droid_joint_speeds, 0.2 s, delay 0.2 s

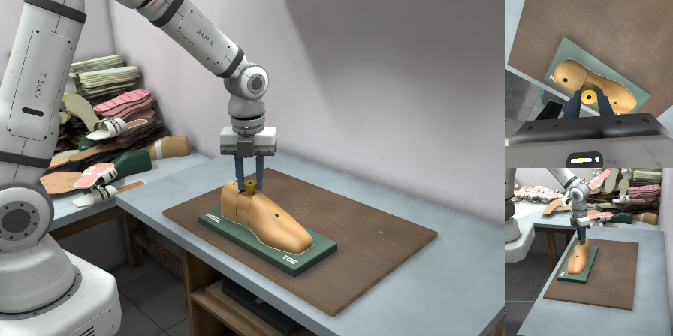R joints 21 19 116 0 45 132, 484 -161 125, 0 0 -100, 46 -89 0, 29. Torso joints 494. Camera -254 -734 568, 73 56 -40, 60 -80 -4

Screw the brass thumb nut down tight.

[0.00, 0.00, 0.00, 0.00, 0.00, 0.00, 0.55, 0.000]
